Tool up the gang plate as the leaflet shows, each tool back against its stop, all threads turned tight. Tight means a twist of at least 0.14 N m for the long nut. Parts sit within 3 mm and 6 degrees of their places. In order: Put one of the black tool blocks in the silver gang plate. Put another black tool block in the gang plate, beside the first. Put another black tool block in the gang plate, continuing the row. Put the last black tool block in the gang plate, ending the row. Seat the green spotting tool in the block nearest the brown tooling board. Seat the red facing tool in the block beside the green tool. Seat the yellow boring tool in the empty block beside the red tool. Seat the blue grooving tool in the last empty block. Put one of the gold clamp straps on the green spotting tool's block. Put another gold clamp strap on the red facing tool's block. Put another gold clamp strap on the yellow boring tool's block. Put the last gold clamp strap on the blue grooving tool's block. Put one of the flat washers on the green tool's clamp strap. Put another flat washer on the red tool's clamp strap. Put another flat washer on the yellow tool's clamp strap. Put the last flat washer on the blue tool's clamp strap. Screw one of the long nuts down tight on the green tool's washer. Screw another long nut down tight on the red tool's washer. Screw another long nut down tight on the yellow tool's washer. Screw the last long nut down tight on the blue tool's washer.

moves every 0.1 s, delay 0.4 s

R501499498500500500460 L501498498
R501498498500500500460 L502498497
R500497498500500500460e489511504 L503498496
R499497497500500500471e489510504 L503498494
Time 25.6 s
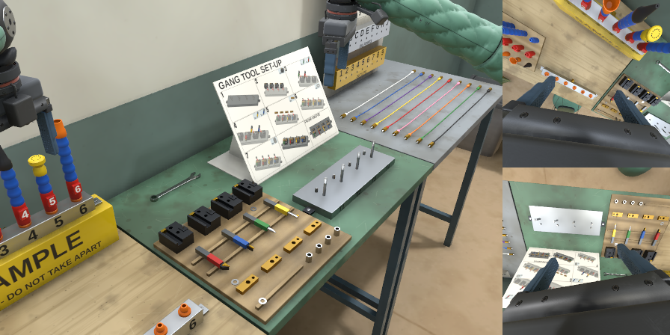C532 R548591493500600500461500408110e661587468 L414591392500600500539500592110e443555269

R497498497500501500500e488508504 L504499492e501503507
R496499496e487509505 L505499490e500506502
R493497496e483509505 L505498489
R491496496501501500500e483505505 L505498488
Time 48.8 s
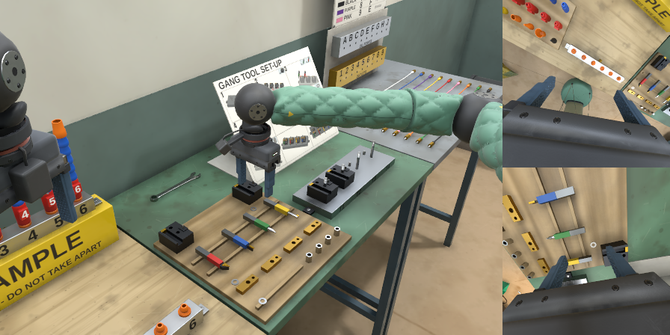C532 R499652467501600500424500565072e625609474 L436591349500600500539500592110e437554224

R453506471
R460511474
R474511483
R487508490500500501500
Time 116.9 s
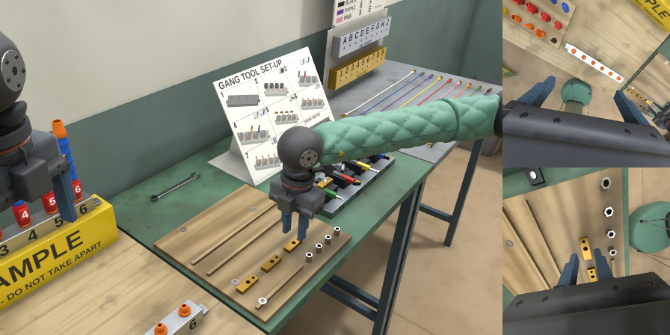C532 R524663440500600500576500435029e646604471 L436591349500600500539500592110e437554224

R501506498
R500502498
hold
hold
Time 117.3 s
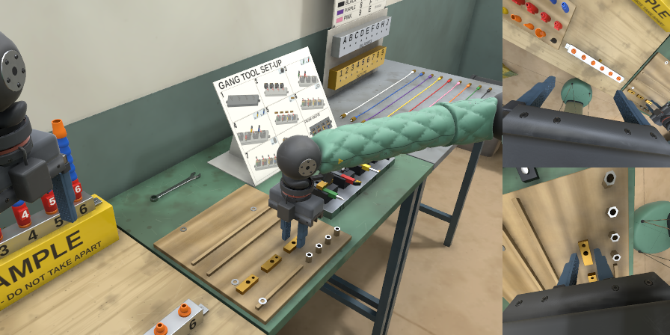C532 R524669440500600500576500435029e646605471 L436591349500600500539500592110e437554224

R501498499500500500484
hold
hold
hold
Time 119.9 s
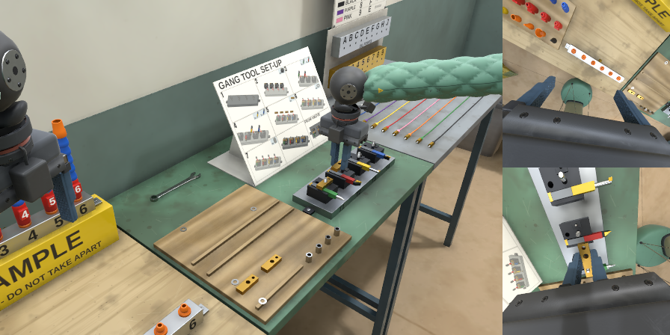C532 R558652496500600499576499435017e677577460 L436591349500600500539500592110e437554224

hold
hold
R501501499
R501504499
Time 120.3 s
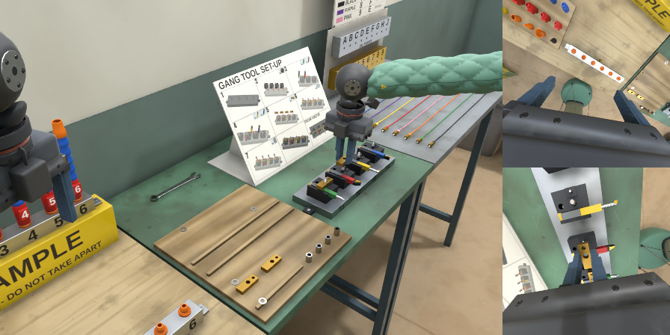C532 R561653501500600500576500435017e679576459 L436591349500600500539500592110e437554224

R500504498
R500503498
R501503498
R501504499
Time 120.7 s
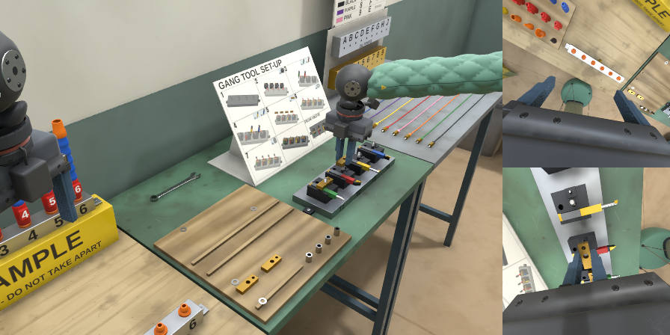C532 R561653501500600500575500434017e679576459 L436591349500600500539500592110e437554224

R501504499
R500505499
R500505499
R500504499
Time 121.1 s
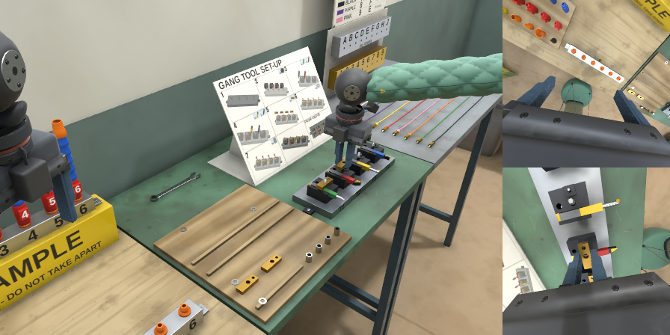C532 R561656501500600500575500434017e678576459 L436591349500600500539500592110e437554224

R501503498
R501503498
hold
hold
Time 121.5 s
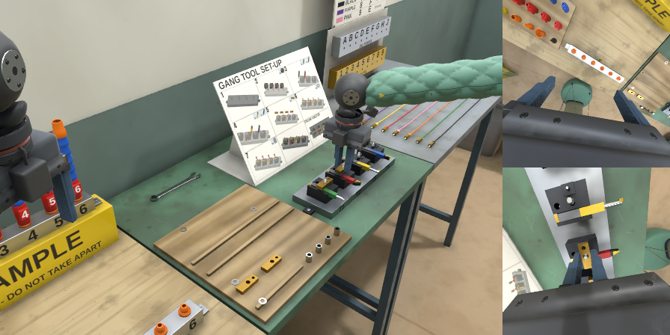C532 R560659501500600500575500434017e678576459 L436591349500600500539500592110e437554224

hold
R501499499500499500510
R501499499500500500508
R501499499500500500500
hold
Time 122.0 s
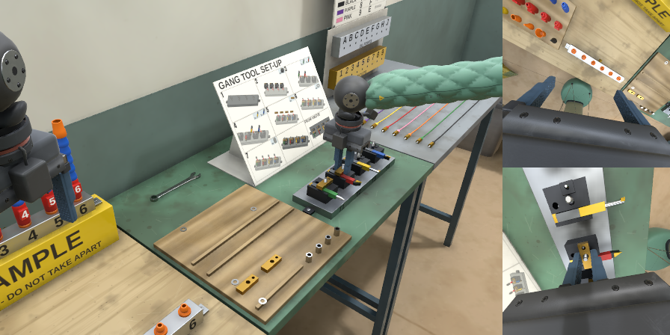C532 R560660501500600500575500434017e677576459 L436591349500600500539500592110e437554224

R500496498
R500491498
R500485499
R501478499
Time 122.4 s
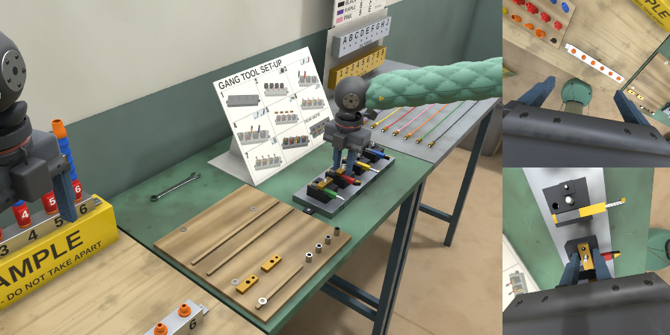C532 R561661501500600500576500435025e677576459 L436591349500600500539500592110e437554224

R498479494500498500500
R494486487500493500500
R486494477500487500536
R478497465500480500500
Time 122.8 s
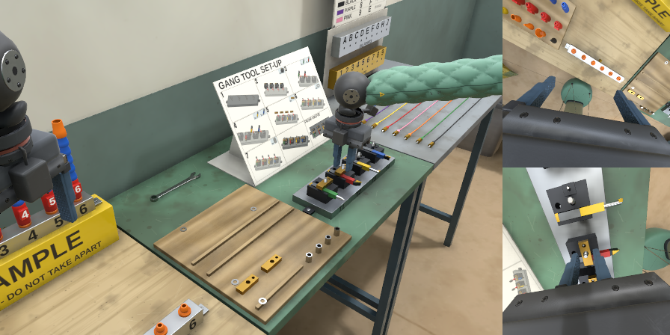C532 R560657501500600500576500435025e678576459 L436591349500600500539500592110e437554224

R472499455500474500500
R468498450500471500500
R468498449500471500500
R468498448500470500500
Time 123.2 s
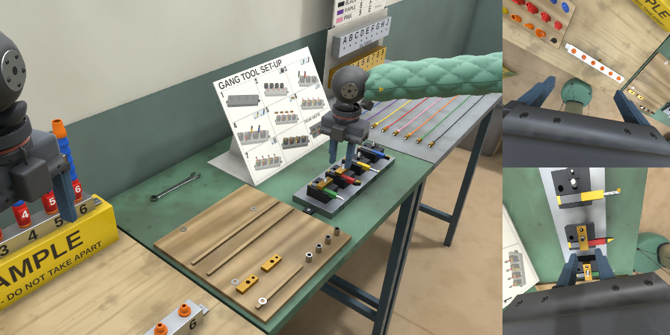C532 R556652495500600500584500446042e677576459 L436591349500600500539500592110e437554223

R468499447500469500500
R469498449500471500500
R469498449500471500500
R468498449499471500500e454534513
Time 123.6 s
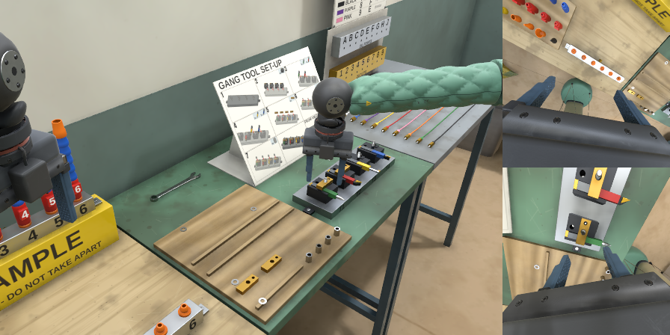C532 R542652474500600500599500486061e670583464 L436591349500600500539500592110e437554224

R468502448499470500500e450534511
R468507449500470501500e450532509
R471515452500472501500e449534505
R475520458500476500500e454532503
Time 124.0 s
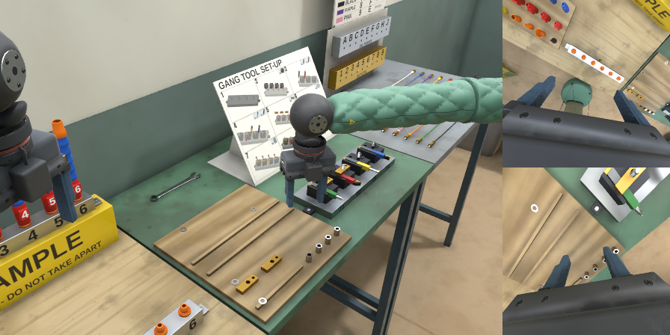C532 R529652452500600501595499530061e656595469 L436591349500600500539500592110e437554224

R481520469499483500500
R489515481500490500500
R496507491500496501500
hold
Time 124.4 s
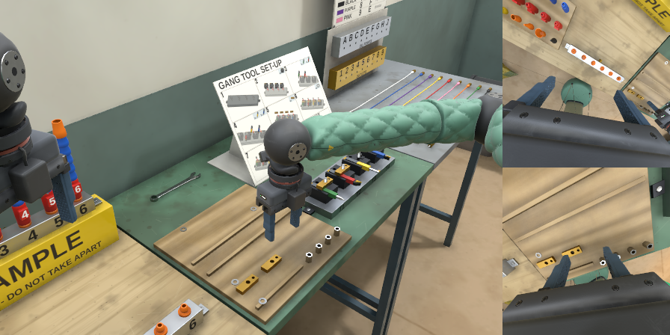C532 R515657432500600501575500566061e637608473 L436591349500600500539500592110e437554224

R501498499500500500500
R501498499
hold
R500502499
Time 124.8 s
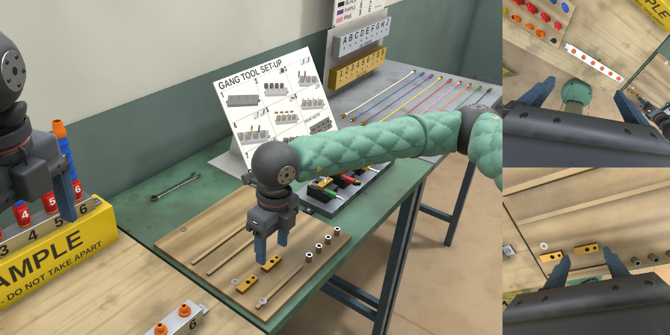C532 R511663425500600500565500576061e628615473 L436591349500600500539500592110e437554224

R500507499
R501512499
R501515499
R501513499
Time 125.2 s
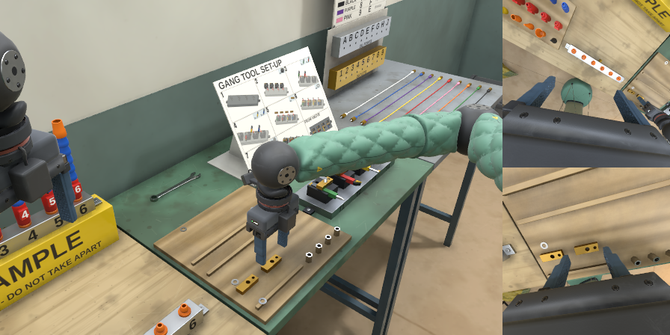C532 R511663425500600500565500576061e627615473 L436591349500600500539500592110e437554224

R501508499
R500503499
hold
hold
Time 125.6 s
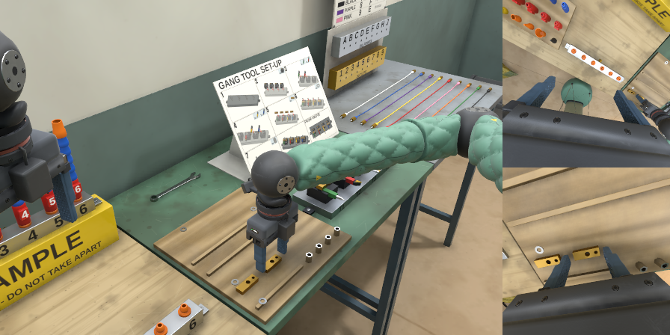C532 R511669425500600500565500576061e628616473 L436591349500600500539500592110e437554224

R501498499500500500484
hold
hold
hold
hold
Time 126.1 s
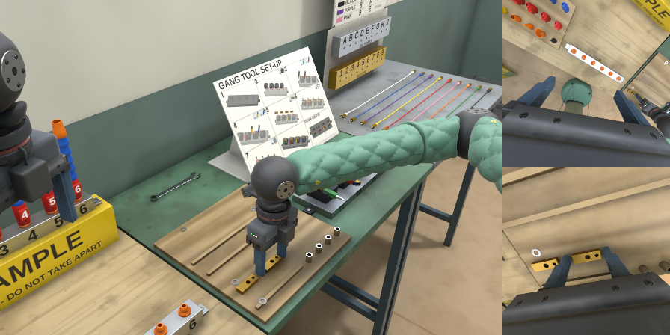C532 R511671425500600500565500576061e628617473 L436591349500600500539500592110e437554224

hold
R501494499
R501488499
R502474501
R505462505
R513458516
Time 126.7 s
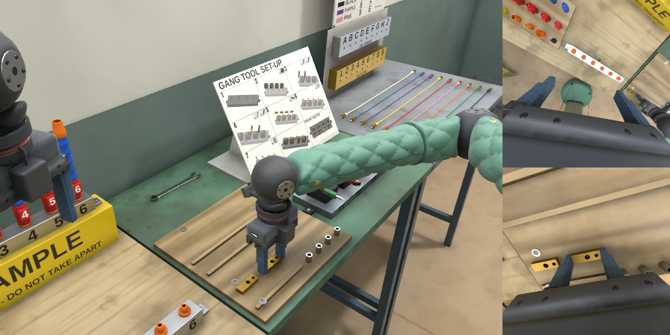C532 R511671425500600500565500576049e628617473 L436591349500600500539500592110e437554224

R521464528
R528477540
R533489546
R535496549
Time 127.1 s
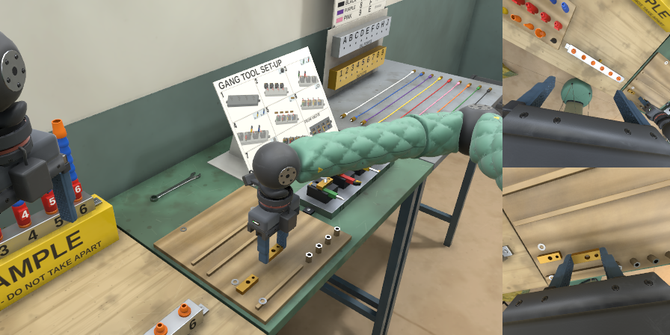C532 R512662426500600500565500576049e629614473 L436591349500600500539500592110e437554224

R535498549
R534498550
R534498549
R535498549
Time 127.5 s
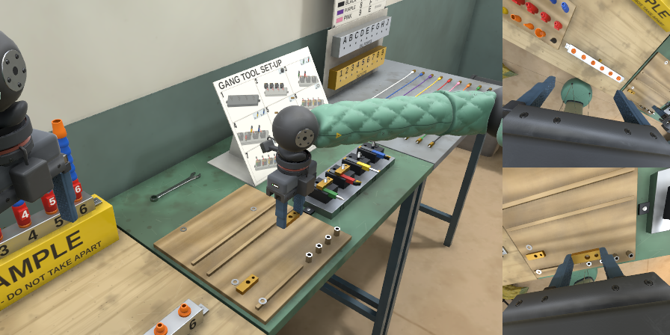C532 R523652442500600500565500576049e646602472 L436591349500600500539500592110e437554224

R535498549
R535498548e520485490
R536498550
R535498548
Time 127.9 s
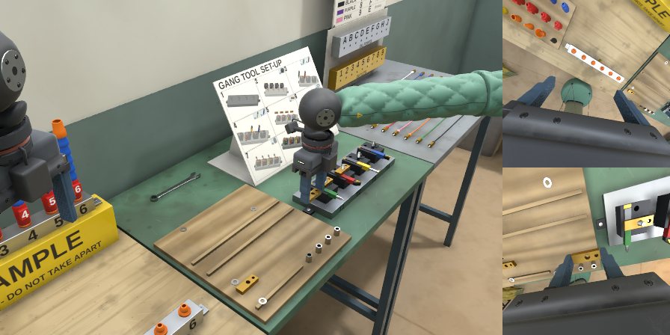C532 R537652463500600500565500576049e664588466 L436591349500600500539500592110e437554224

R534498548
R534497548
R535498549
R531499543e502501499
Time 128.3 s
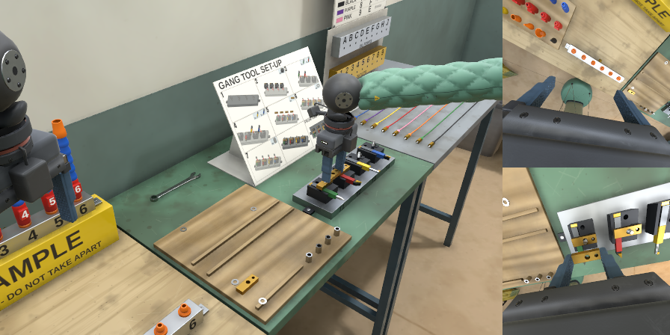C532 R552652485500600500565501576049e676579460 L436591349500600500539500592110e437554224

R525499534e500505501
R516499522
R509499511
hold
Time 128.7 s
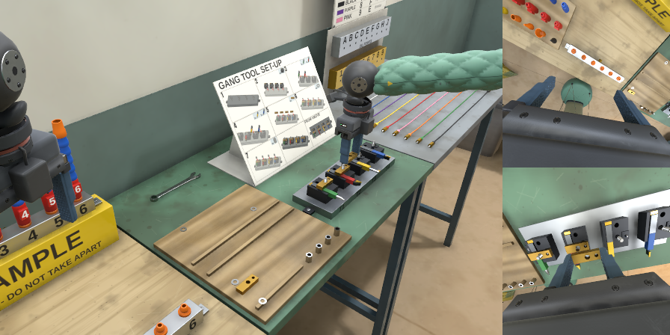C532 R567652506500600499565501576049e682572456 L436591349500600500539500592110e437554224

hold
R500498498
hold
hold
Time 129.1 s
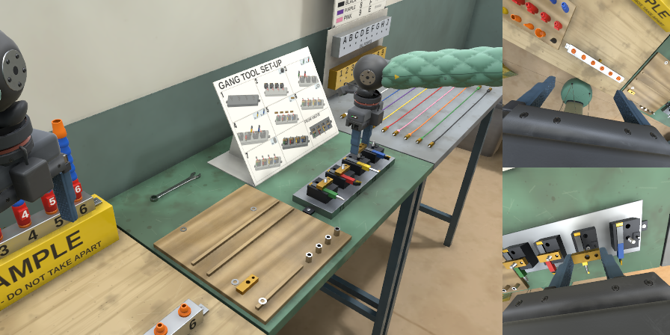C532 R575653517500600500565500576049e683572455 L436591349500600500539500592110e437554223

R501501499
R501503499
R500504499
R500503498
R501503498
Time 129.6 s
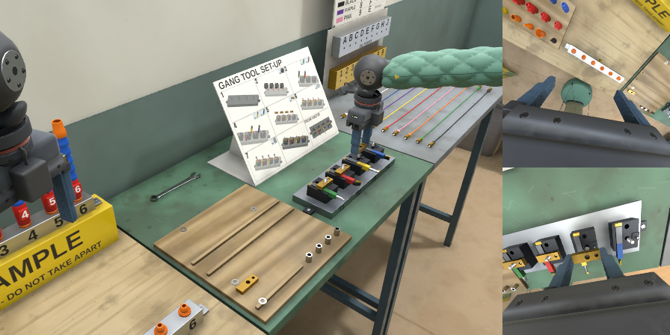C532 R575653517500600500565500576049e683572455 L436591349500600500539500592110e437554224

R501503499
R501505499
R501506499
R501505499
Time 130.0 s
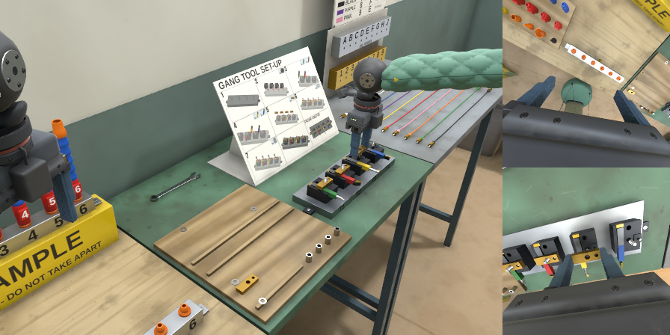C532 R574655517500600500565500576049e683572456 L436591349500600500539500592110e437554223

R500504498
R501503498
R501503498
hold
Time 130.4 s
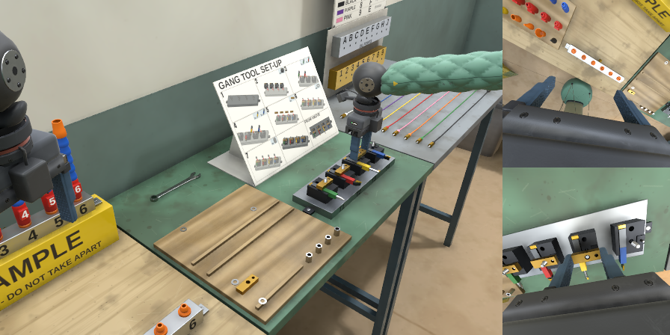C532 R575658517500600500565500576049e682573456 L436591349500600500539500592110e437554223

hold
hold
R501500499500500500510
R501500499500500500509
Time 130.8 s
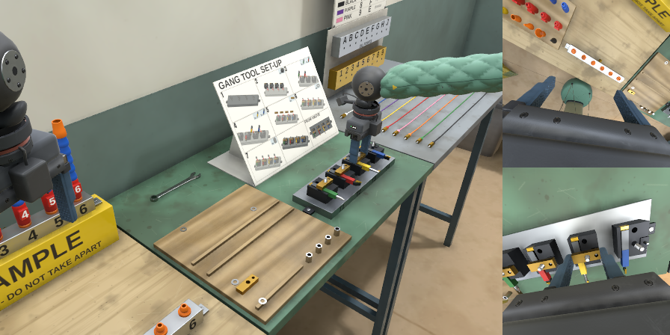C532 R574660517500600500565500576049e682573456 L436591349500600500539500592110e437554223

hold
hold
R500495498
R500490498
R501484498
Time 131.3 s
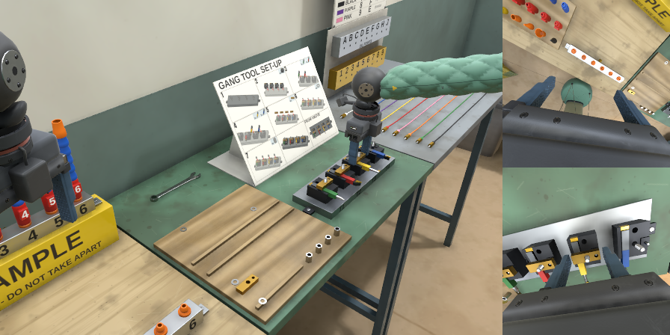C532 R575661517500600500565500576059e682573456 L436591349500600500539500592110e437554224

R501478498
R497479495
R492488488
R484495476500500500504
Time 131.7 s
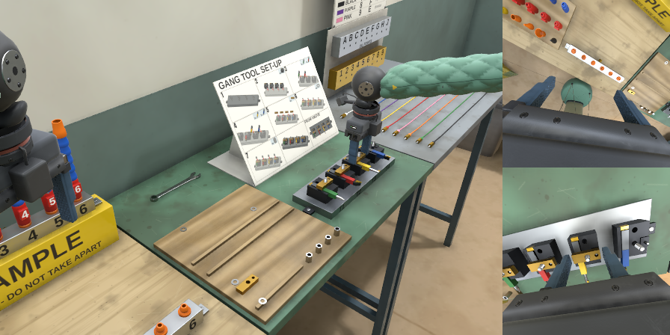C532 R574659517500600500565500576058e682573456 L436591349500600500539500592110e437554223

R476498464
R470498455e486515510
R466498450e483519512
R465498449
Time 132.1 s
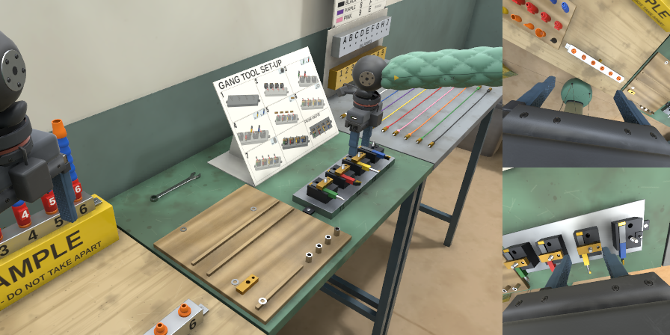C532 R573652515500600500565500576058e683572456 L436591349500600500539500592110e437554223

R465498449
R466498449
R465498449
R465499449
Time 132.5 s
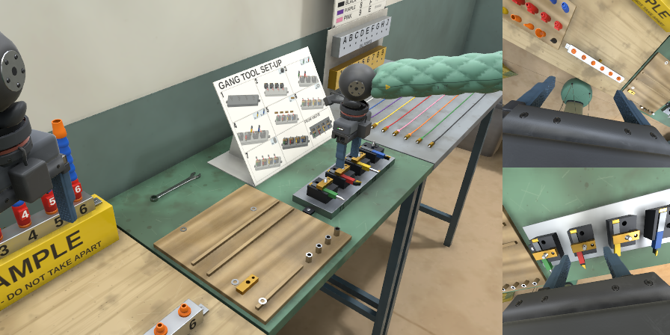C532 R561652498500600500565500576062e680575458 L436591349500600500539500592110e437554223

R465498448
R466498448
R466498449
R466499450
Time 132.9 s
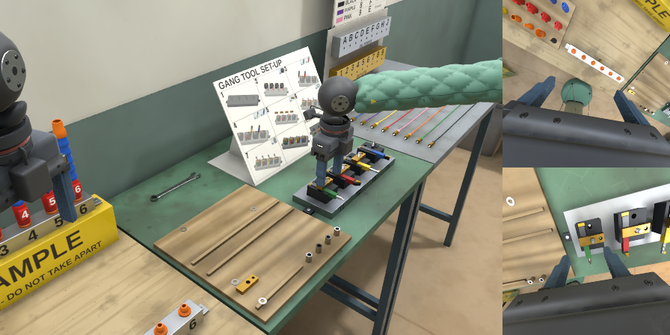C532 R546652477500600500565500576062e671582463 L436591349500600500539500592110e437554224

R465498449
R465498449e445535510
R465499448
R465501449
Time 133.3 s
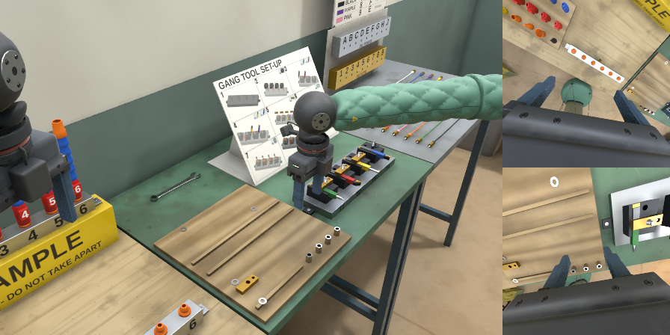C532 R531652456500600500565500576062e656594469 L436591349500600500539500592110e437554224

R466507449
R468514451
R472521457
R479521468
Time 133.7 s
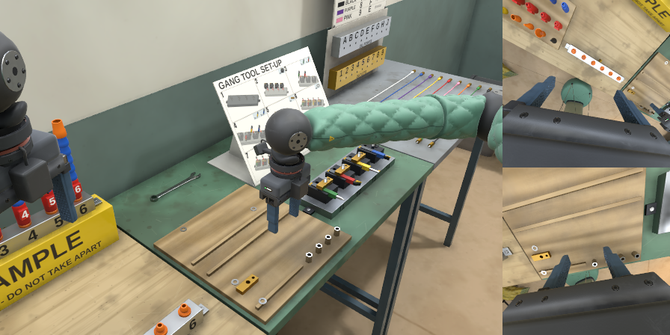C532 R515652435500600500565500576062e635608473 L436591349500600500539500592110e437554224

R488515481
R496506492
R500501497
hold
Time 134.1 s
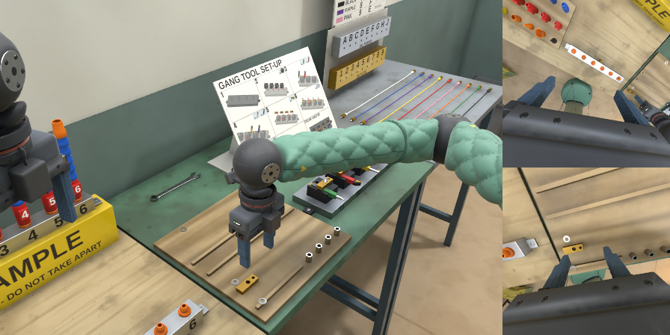C532 R502658415500600500565500576062e612621472 L436591349500600500539500592110e437554224

hold
hold
R500505499
R501511499
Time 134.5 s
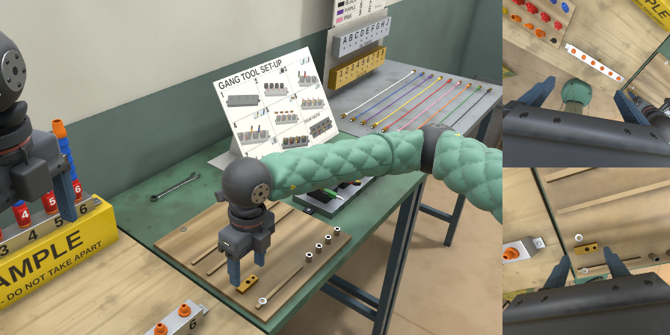C532 R498663410500600500565500576062e607625471 L436591349500600500539500592110e437554224

R501514499e499504499
R501514499
R500511499
R500506498
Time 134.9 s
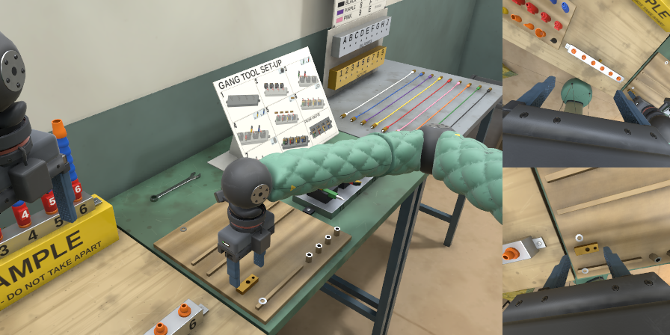C532 R498664410500600500565500576062e607626471 L436591349500600500539500592110e437554224

R501502498
hold
hold
R500498499500500500484
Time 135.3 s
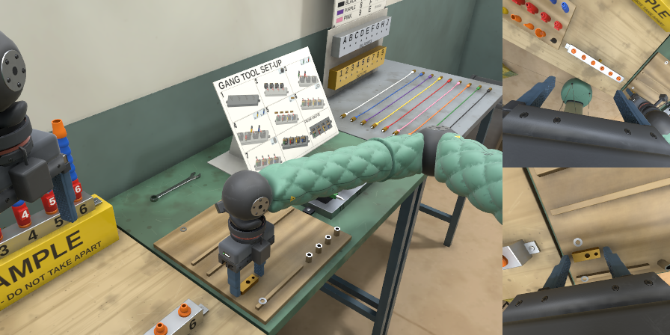C532 R498670410500600500565500576062e608627471 L436591349500600500539500592110e437554224

hold
hold
R501499499
hold
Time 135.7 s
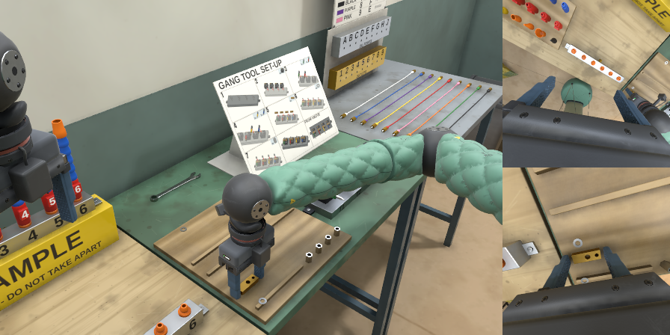C532 R498671410500600500565500576062e608627471 L436591349500600500539500592110e437554224

hold
R501494499
R501487499
R502473501
R505462506
R513459517
